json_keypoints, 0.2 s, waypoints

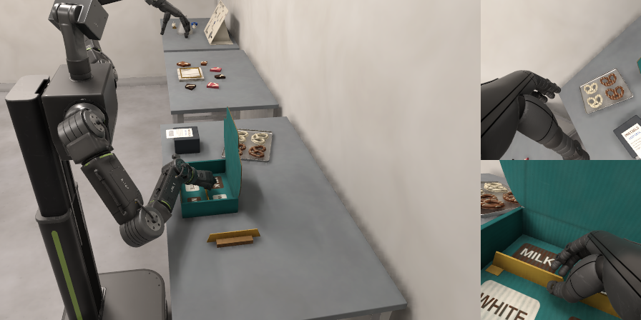R 422 16 38, 8 49 -87, 99 1 10, 14, tips 12 26 104, 20 53 105, 5 53 105, -8 34 55, -18 33 49. L 348 397 509, 0 0 -100, -100 0 0, 81, tips 13 10 103, 18 -89 104, 3 -90 105, -11 -90 102, -24 -88 86. Base. Camera 322 -1228 945, 16 83 -54, 99 -17 3
{"right": {"points": [411.8, -42.6, 142.2, 404.7, 16.0, 36.4, 438.3, 16.5, 39.8], "thumb": [12.4, 26.2, 104.1], "index": [20.2, 52.7, 105.2], "middle": [5.4, 52.5, 105.0], "ring": [-8.3, 33.6, 54.9], "little": [-17.9, 32.7, 49.4]}, "left": {"points": [348.0, 397.4, 629.3, 297.4, 397.1, 509.4, 398.0, 397.0, 509.1], "thumb": [12.7, 10.3, 103.3], "index": [17.7, -89.0, 104.3], "middle": [3.4, -89.5, 105.3], "ring": [-10.5, -90.1, 102.1], "little": [-23.6, -87.9, 85.7]}, "base": [0.0, 0.0, 0.000]}

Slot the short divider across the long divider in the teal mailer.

{"right": {"points": [424.0, -66.8, 191.3, 405.1, -18.8, 81.6, 438.4, -12.0, 84.1], "thumb": [12.3, 25.9, 104.2], "index": [20.2, 53.2, 105.2], "middle": [5.4, 52.3, 105.0], "ring": [-8.3, 33.4, 55.6], "little": [-17.8, 32.7, 50.1]}, "left": {"points": [347.7, 397.3, 629.4, 297.2, 396.9, 509.6, 397.8, 396.9, 509.3]}}
